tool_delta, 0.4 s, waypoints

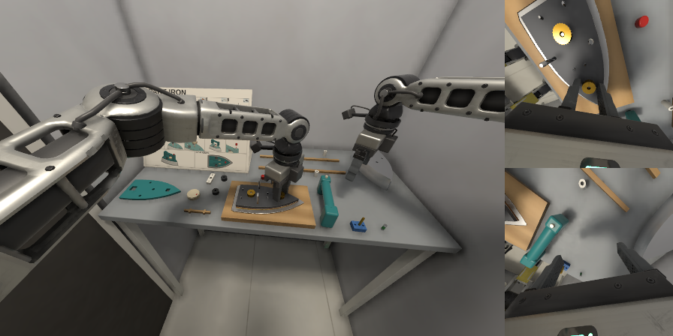R 308 300 386, -1 100 0, 72 0 70, 99. L 83 362 345, 0 100 0, 68 1 74, 32. Base. Camera 412, 0 61 79, 100 0 0

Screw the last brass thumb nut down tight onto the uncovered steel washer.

R500500500 L500500500500500409500
